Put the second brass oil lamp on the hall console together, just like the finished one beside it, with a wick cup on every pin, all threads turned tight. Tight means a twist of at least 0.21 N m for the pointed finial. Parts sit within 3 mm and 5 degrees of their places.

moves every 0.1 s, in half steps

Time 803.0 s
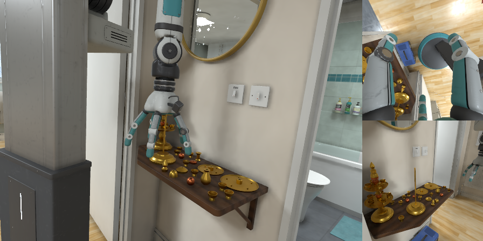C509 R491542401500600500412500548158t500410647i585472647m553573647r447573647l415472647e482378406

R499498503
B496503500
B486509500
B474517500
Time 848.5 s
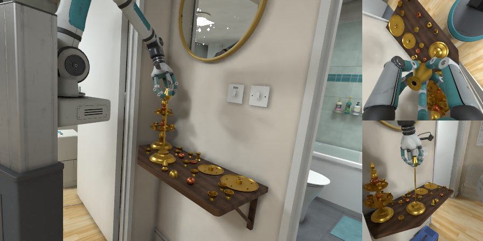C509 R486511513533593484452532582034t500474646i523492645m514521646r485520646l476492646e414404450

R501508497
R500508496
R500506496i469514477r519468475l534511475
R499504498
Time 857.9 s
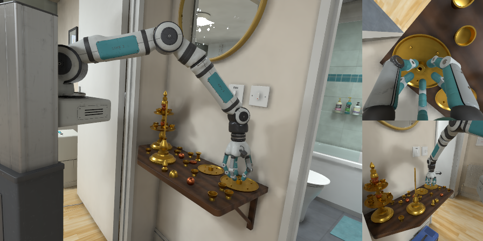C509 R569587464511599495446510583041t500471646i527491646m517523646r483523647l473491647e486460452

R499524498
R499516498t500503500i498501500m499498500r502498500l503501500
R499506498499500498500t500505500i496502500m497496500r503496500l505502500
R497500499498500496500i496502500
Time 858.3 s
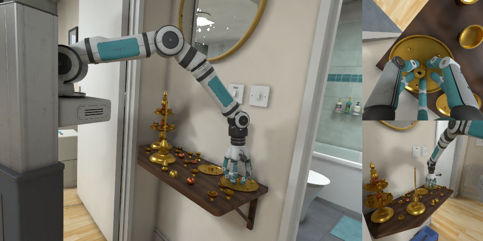C509 R570591464511599495446510583037t500474646i526492647m516521646r485521647l474492647e487463452

Rt500505500i495502500m498497501r503496500l505502500
Rt500505500i495501500m498497501r503496500l505502500
R498500501498500496500t500499500i495501500m498497501r503496500l500500499
Rt500499499i495501500m497496500r503496500l500500499
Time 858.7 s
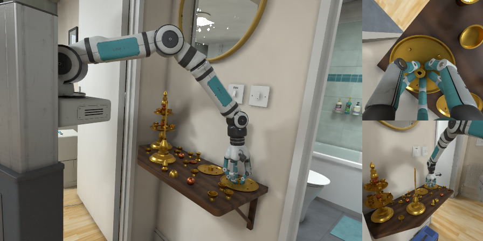C509 R570591464513599494446512583027t500476647i520493647m512516646r488516647l477493647e486462452

Ri495502500m497496500r503496500
R497502499499500498500i495502500r503496500
R497500499498500496500i495502500m498497501r503496500
Ri495502500m498497501r503496500
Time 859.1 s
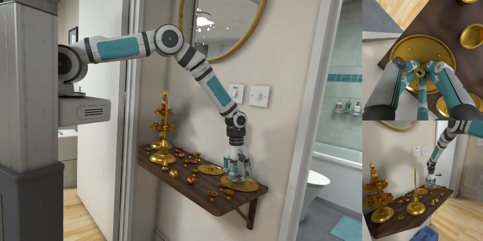C509 R570591464514599493446514583021t500475646i515495647m509512646r491512647l477493647e486462453

R497502499498500496500i500500499m498497500r503496500
Ri500500499m497496500r500499499
Rm497496500r500500499
R497504497499502498500m497496500
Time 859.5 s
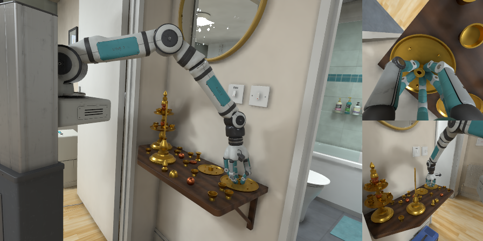C509 R570591464516598493447515583017t500475646i516495647m506508647r492511647l477493647e486461453

R497502499498500496500t500503499i495501498m498498498r504495498l504501499
R499504498t500511495i484505491m492489491r511486491l516505492
Rt500519490i475508483m486481482r516478482l525508485
Rt500521488i473508480m484478479r517477479l528509482
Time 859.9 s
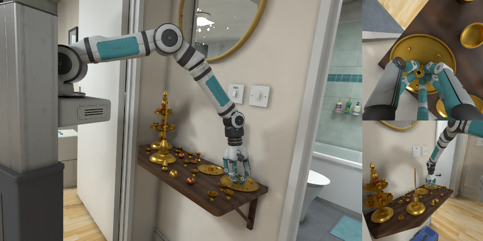C509 R570592464517598492447516583013t500476646i513497645m505507645r494509646l479493646e486461453

Ri475507481m485479480
Ri476504483r515478481
Ri476503483m486480482
hold
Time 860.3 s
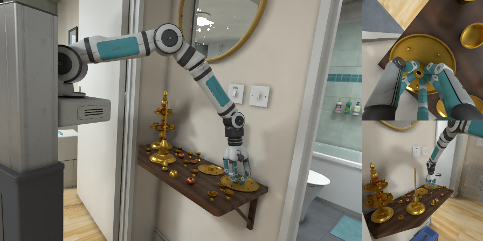C509 R570592464517598492447516583012t500476646i512499645m505506645r494509645l479494646e486461453

R495492498
R489472500
R477448508i476502484m485481482r514478481
R455424518
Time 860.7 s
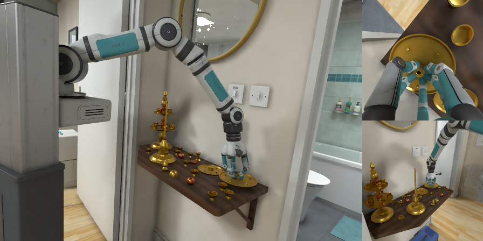C509 R566585465517598492447516583012t500476646i512498645m505506645r495509645l479494646e484456453

R434414525500502500500
R428412530t500521488i475501483r513477481l527507483
R427416532
R428418536
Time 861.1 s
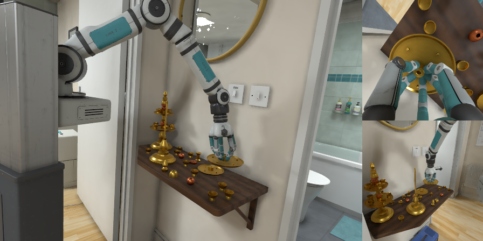C509 R553570471517598492447516584012t500476646i512498645m505506645r495509645l479494646e472437455

R432416539
R433414541501500502500i475500483m485482482l527507482
R433414542
R436416543
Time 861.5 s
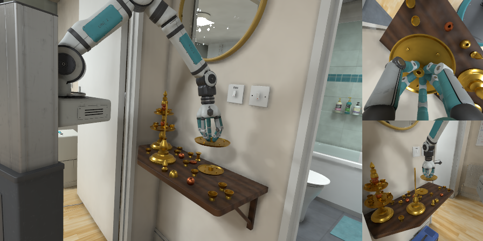C509 R539553479517598492447516584012t500476646i512498645m505506645r495508645l479493646e457423456

R436416543
R436416543501500502500i475499483m485483483
R434414544
R434416544
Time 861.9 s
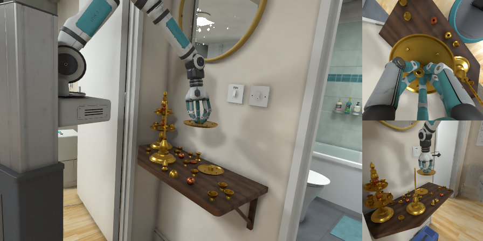C509 R525536488516598492447515584012t500476646i512498645m505506645r495508645l479494646e442413455

R435416546501502502500i475499484m485483484r512478482l528508481
R433420547
R430424549501500502500
R425430548
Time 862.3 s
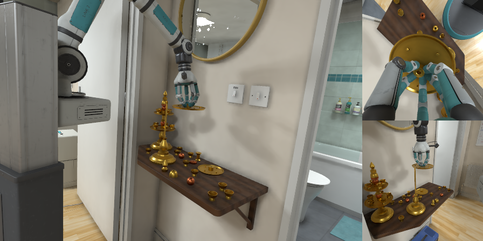C509 R508518499516598493448515584012t500476646i512498645m505506645r495508645l479494645e428407452

R420438551
R417452554500500500500
R418470552499500498500i475498484m485484485
R426488546
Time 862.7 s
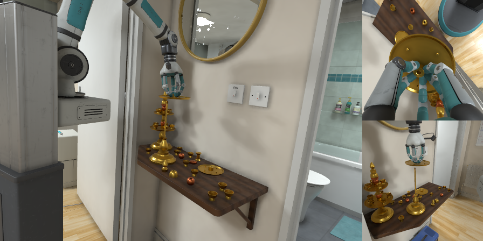C509 R491510510517598492448516584012t500476646i512497645m505506645r495508645l479494645e418405449

R443500534
R465510520500500500500
R484512509i475497484r511478483l529507481
R494508501
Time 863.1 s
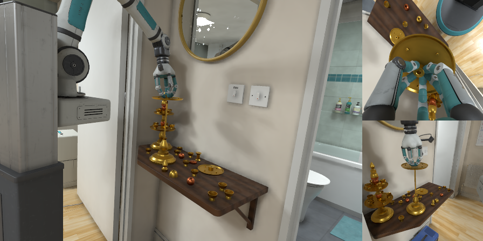C509 R484513514517598492448516584012t500476646i512497645m505506645r494508645l479494645e416404450

hold
hold
Rm486485486
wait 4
R500496496
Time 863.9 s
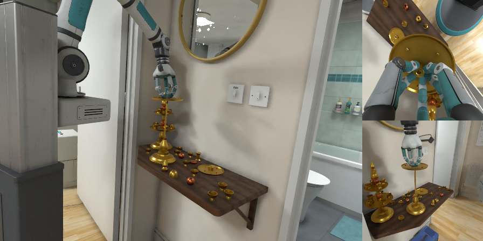C509 R484513514517598492448516584012t500476646i512497645m505506645r494508645l479494645e416404450

R502496495
Rt500522487i475496484m486486486r510478483
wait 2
R499496498
R499500498
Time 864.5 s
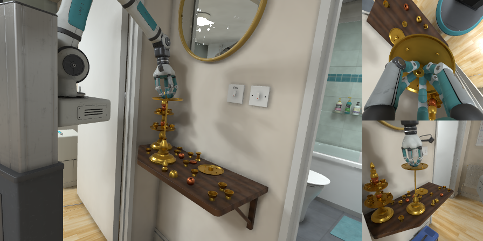C509 R485514514517598492448516584012t500476646i512497645m505506645r494508645l479493645e416404450

R499504498
R498506496i475495484m486487487l529506481
R498506496
R499506498
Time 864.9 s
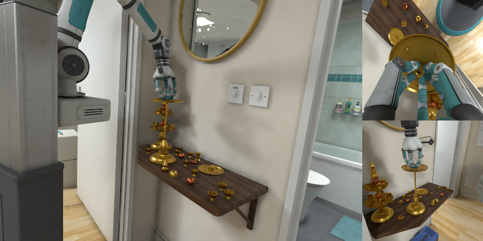C509 R485515514517598492448516584012t500476646i512497645m505506645r494508645l479493645e417405450

R499506498
hold
hold
Rr509477483l528507481
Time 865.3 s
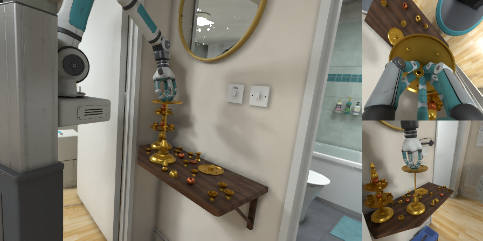C509 R484517514517598492448516584012t500476646i512497645m505506645r494508645l479493645e417405451

hold
R499504498499500498500t500521488i478496486m488489489r508479485l526506483
R499522498498500496500t500520489i479496488m489490491r507480487l525505485
R499542498496500491500t500519490i480496489m490491492r506481488l524505486
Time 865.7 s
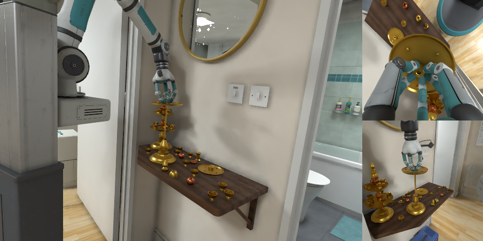C509 R485520514519598491448518584013t500476646i512497645m505506645r494508646l479493646e418405452

R497558499495502483500t500518490i481496489m490492492r505481488l523504486
R497568499494502481500i482496490l522504487
R499570498497500488500m491492493r505482489
R500580496498500496500t500516492i482506488m490485487r513485487l520508488
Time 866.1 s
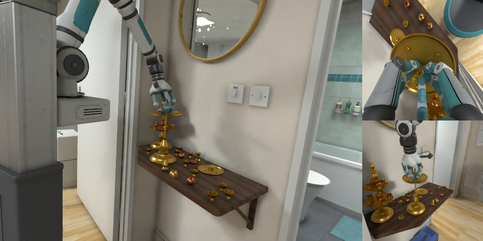C509 R484532515529595488451525583012t500474646i512496645m503506644r493507645l478491646e421407459

R500582496499500498500
R500580496
R500578496
R500574496i482504489m491486488r510485488l520506489
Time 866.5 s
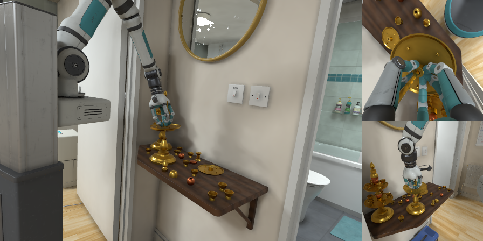C509 R484550515529595488451526583011t500474646i512497644m503506644r495508644l479496645e427412468

R500568496
R502556495t500516492m492486489l516500491
R502538495i483505489l515498492
R502524495l516499491
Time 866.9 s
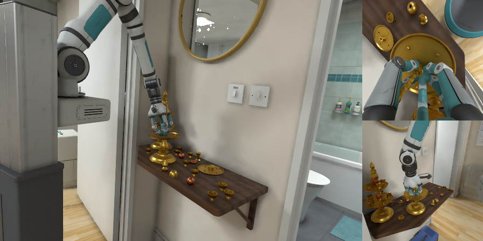C509 R484561515529595488451526583011t500474647i511497644m502506643r495507644l481499644e432417475

hold
Ri483504489l516500492
hold
hold
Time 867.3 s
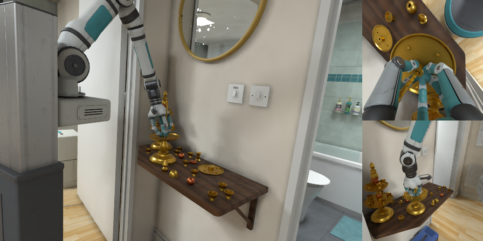C509 R484562514529595488451526583011t500474647i511498644m502506644r495507644l481499644e433417476

R499496498
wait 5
Rm493486489r509486488
Rm493487489
Rt500516493i484504490m494487490r507486490l515501492
R501500497t500508497i493502496m499494496r502493496l508500497
Rt500500499i501500500m504500500r497500500l500500501
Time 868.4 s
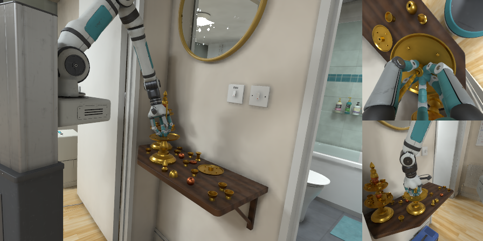C509 R484562515529595488451526583012t500473647i511497644m503506643r495507644l481499644e433418476

R502500495t500499500i502500500r496501500l499500500
Rm505500500r495501500
Rt500500499i502500500m505500500l500499499
Rt500499499i502499500m505501500r496501499l499498499
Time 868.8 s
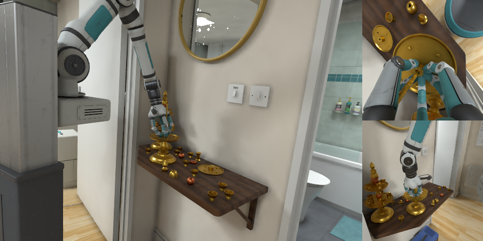C509 R484562514529595488451526583018t500472647i514497644m506507643r490509645l479500644e433418476

Rt500495500i506498501m507505501r495505500l495496500
Rt500491500i513495501m512511502r490511501l489492501
Rt500493500i516494502m513514502r490515502l487491502
Rt500497500i517494502m513517503l493494502
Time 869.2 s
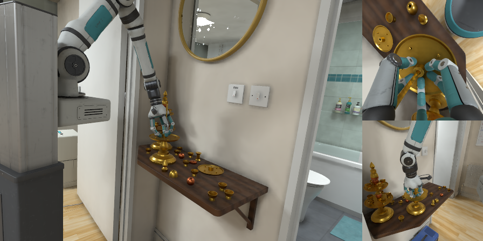C509 R484562514529595488451526583037t500464647i522493644m513513643r482517645l471493645e433417476

Rt500501500i514495502m511517504l499497501
Rt500503500i511496502m509517504r499505501
Rt500503500m507516505r501503501
R499504498t500503500i506499502m506517506r501501501
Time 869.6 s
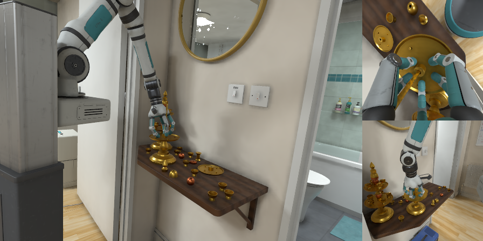C509 R485561514529595488451526583046t500466647i533489646m518520643r479525646l469490646e433417475

Ri504500502m506516506r501501501
Ri503500502m506516506r502500500
Rt500501500i501501502m506516506r501500500
Ri500501502m507516507
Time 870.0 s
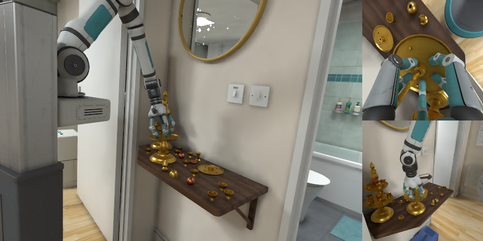C509 R484561514529595488451526583046t500468647i534488647m517523644r481526647l469490646e433417475

Rm507517507
Ri499501501r501500500
Ri499502500
Ri498502500m508518507
R498496501i498502499m509519506
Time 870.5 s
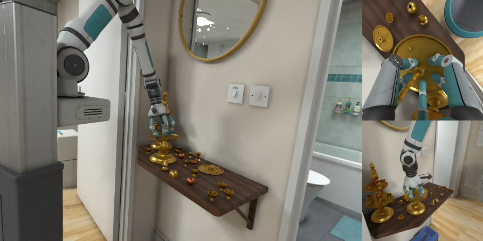C509 R484561514529595488451526583045t500469647i532489648m516523645r482526647l469490646e433417475

R493478503i497502499m508517506l499500500
R472466517500500500500t500503500i495501499m502501501r502497500l503501500
R446458537500498500500t500502499i495501498m496490496r502497499l502501499
R449446553499496503500t500507497i489503495m489480492r506492496l509503497
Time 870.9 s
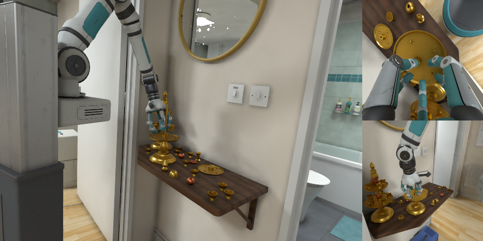C509 R478554518529595488450526583047t500470646i528491647m520530649r483524646l471491646e427414473

R475436563498494505500t500512495i482505492m486478489r510486492l516505493
R521438557500492509500t500500501i501499501m500499500r499501501l501500501
R564448542500492511500t500499501i500500501m500500501r500500501l500500501
R594470520501492513500t500493504i510497505m507509505r494508505l492497505
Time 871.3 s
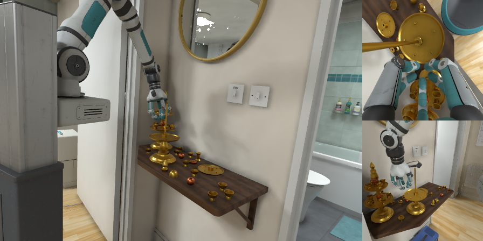C509 R481542530525596488445524580031t500475645i521493644m513518644r486519644l477493644e426414472

R605496504503494512500
R602522492504496509500
R595542487506498508500t500499500
R585558484505498507500
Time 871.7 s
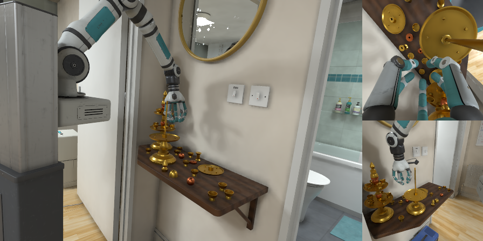C509 R502546531516598491440517579040t500472647i526491647m517522646r483523647l473491647e439420476

R577568481505498507500i501500500
R564578481505496507500
R553586481505494507500
R537594486505490507500
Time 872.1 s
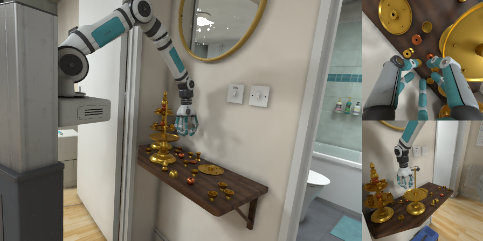C509 R515560528511599494438512578041t500471647i527491647m517523646r483523647l473491647e453432480

R521598493504484509500
R499586507500476511500
R479564522500470511500
R464536533500466509500
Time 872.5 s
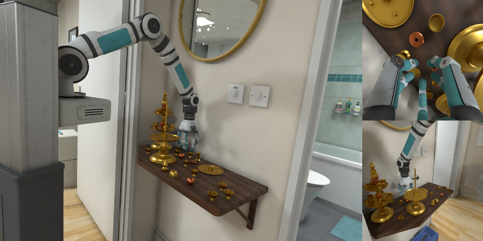C509 R517581529503600496425505566041t500471647i527491647m517523646r483523647l473491647e462445485

R456516539500464509500
R453502543500466509500
R456498539498470510500
R465500531499476507500
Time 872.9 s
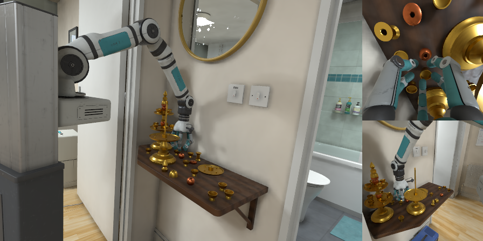C509 R508583538497600495411500545041t500471647i527491647m517523646r483523647l473491647e459448490

R478506519500486504500
R486506508501492502500
hold
hold
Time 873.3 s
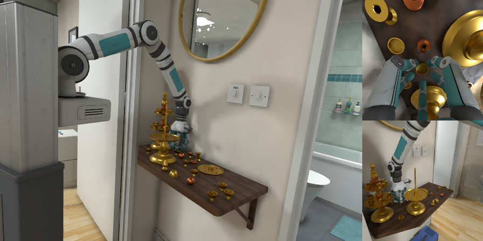C509 R504584540496600495407498538041t500471647i527491647m517523646r483523647l473491647e458449492

R499500498
R497510499
R496518500t500502500i498501500m499499500r501498500l502501500
R497520499t500505500i494502500m497496500r503496500l506502500
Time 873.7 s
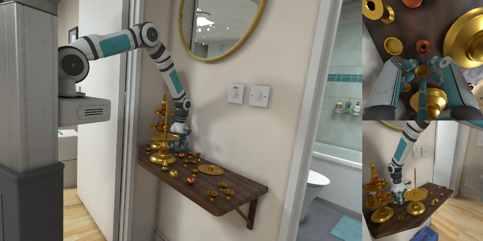C509 R504587541496600495408498538040t500472647i526492647m517522646r484523647l474491647e458450493

R500514500t500509500i491503500m495493500r505493500l509503500
R499508498t500511500i490503500m493491500r506491500l506502500
Rt500505500i497501500m497496500r503495500
Rt500502499i496501498m498498499r502498499l505502498
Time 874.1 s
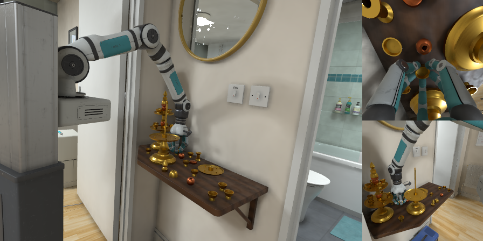C509 R504589541496600495408498538028t500479648i521494648m513518648r487518648l478493648e459451493

Rt500505496i491502495m496495495r505494495l510503495
Rt500509495i487504493m493491493r508491493l514505493
Rt500510495i486504492m492489493r508489493l515505492
R499494498m492490494
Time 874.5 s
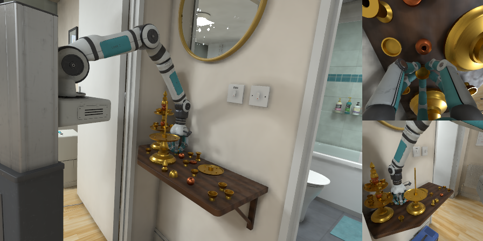C509 R504589541496600495408498538026t500479647i520494647m513517646r488517647l479494647e459452493

R502478499t500509496l514504493
R505458498504500498500i487503494
R517436495508498494500
R527420488512494488500
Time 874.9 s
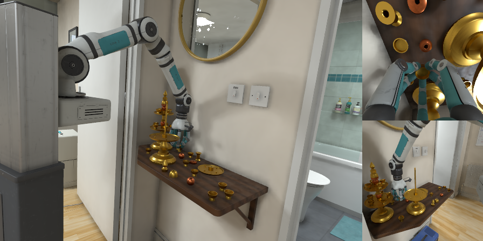C509 R505581540498600498407499537026t500479647i521494647m513517646r487517647l479494647e457446490

R520408487510492489500
R502406486508492492500
R477410482500490500500
R456418474492488506500
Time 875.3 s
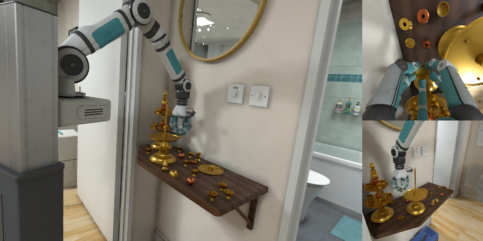C509 R505560537502600502405502530026t500479647i521494647m513517646r487517647l479494647e451431482

R443432466488488507500
R440448459489490509500
R445468459492492508500i486502494l515503493
R453484464493494505500
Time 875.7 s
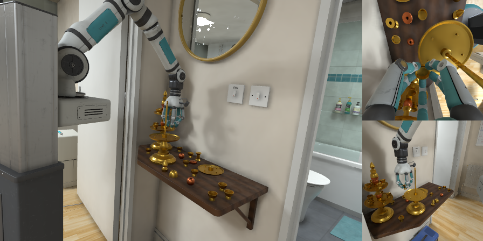C509 R494551529498600496403499524026t500479647i521494647m513517646r487517647l479494647e442422476

R469500474
R483510486
R493510494499500503500
hold
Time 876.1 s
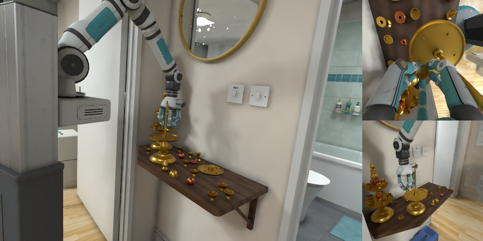C509 R490552526496600494403498523026t500479647i520494647m513517646r487517647l479493647e441420475

hold
hold
R507508495
R514518492
R512522493t500509495m492492495r508490494
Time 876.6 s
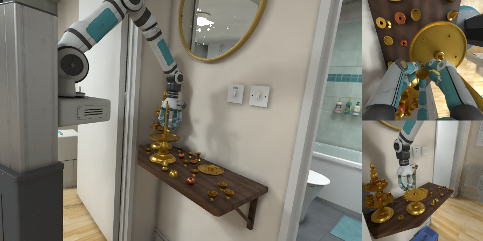C509 R491553526496600494403498523026t500479647i520494647m513517646r487517647l479493647e442422475

R505520496
R501516497
R499512498
R499506498
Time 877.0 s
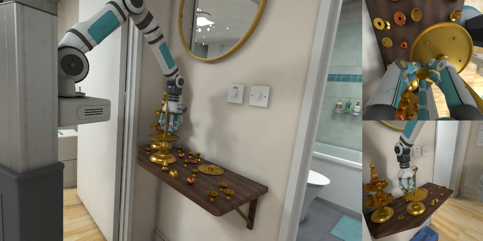C509 R492558525496600494403498523026t500479646i520494647m513517646r487517647l479493647e444424477

hold
hold
Rt500507497i490501495m494493496r506493495l511502495
Rt500502499i496501499m498498499r502497499l504501499
Rt500499500i501500500m500501500r500501500l499500500
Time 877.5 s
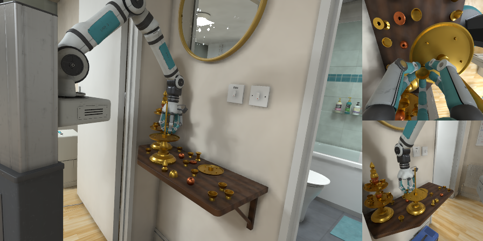C509 R492558525496600494403498523027t500479647i521494647m513517646r487517647l479493647e444424477

Rm500501500
Rt500499500m500501500r500501500
Ri501499500m500501500r500501500l499500500
Rt500497499i503499499m502502499r498502499l497499499
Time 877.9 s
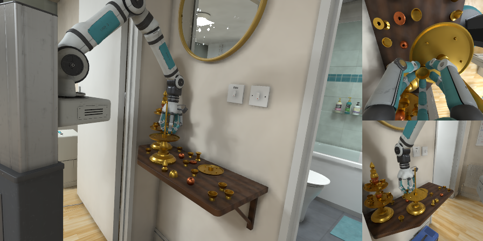C509 R492558525496600494403498523030t500477647i522494648m514519647r486519647l477493648e444424477

Rt500495499i506497499m503504499r497504499l495498499
Rt500496500i504498500m503504500
Ri502499500m501502500l498499500
hold
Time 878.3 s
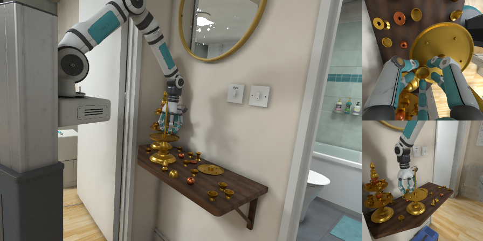C509 R492558525496600494403498523039t500473647i527492647m516522646r484522646l473491647e444424477

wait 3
Rm500500501
R499492498
R499486498
R503480501501498497500
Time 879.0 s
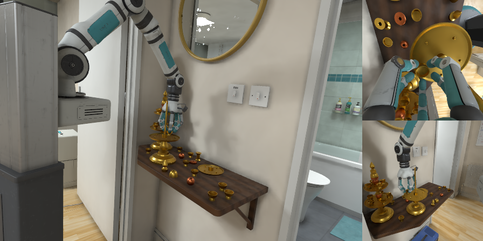C509 R492557525496600494403498523040t500473647i527492647m516523647r483523646l473491647e444423476

R506480504
R512484512503496497500
R518488521505496496500
R525494526505494498500
